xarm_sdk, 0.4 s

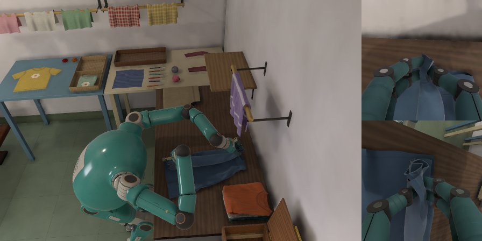R 337 -48 912, -20 50 -84, -21 82 53, 0, tips 0 -10 145, 12 7 148, -12 8 147. L 718 46 864, 67 28 -69, 15 -96 -24, 1, tips 0 13 145, 12 -4 146, -12 -4 146. Base. Camera 386 -1122 2170, 0 74 -67, 100 -4 -5
right.set_servo_cartesian([337.2, -48.3, 911.6, 147.7, -3.4, -163.5])
right.set_gripper_position(2)
right.move_thumb(0.0, -10.2, 144.5)
right.move_index(11.5, 6.5, 147.5)
right.move_middle(-11.5, 7.9, 146.7)
left.set_servo_cartesian([718.2, 46.2, 864.3, -161.0, -42.9, -4.2])
left.set_gripper_position(4)
left.move_thumb(0.0, 13.4, 144.7)
left.move_index(11.5, -4.3, 146.2)
left.move_middle(-11.5, -4.3, 146.4)
base.move(0.0, 0.0, 0.0)

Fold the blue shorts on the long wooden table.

right.set_servo_cartesian([339.7, -69.0, 874.6, 146.7, -2.5, -160.5])
right.set_gripper_position(0)
right.move_thumb(0.0, 9.2, 134.3)
right.move_index(11.5, -11.7, 138.1)
right.move_middle(-11.5, -9.1, 138.4)
left.set_servo_cartesian([719.2, 37.8, 847.2, -158.5, -40.4, -3.9])
left.set_gripper_position(0)
left.move_thumb(0.0, -6.7, 135.0)
left.move_index(11.5, 11.4, 137.8)
left.move_middle(-11.5, 11.8, 137.9)
